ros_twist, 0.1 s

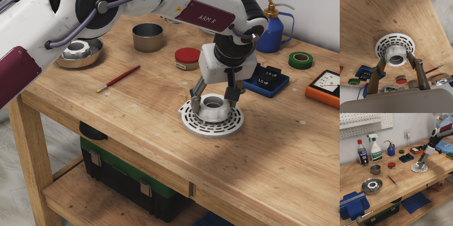R 737 -34 53, 24 32 -91, -80 60 0, 73. Camera -15 -525 685, 62 51 -60, 63 -78 0

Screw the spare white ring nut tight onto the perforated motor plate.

twist: {linear: {x: -0.001, y: 0.000, z: -0.005}, angular: {x: -0.03, y: 0.00, z: -1.35}}
gripper: {position: 0.064}
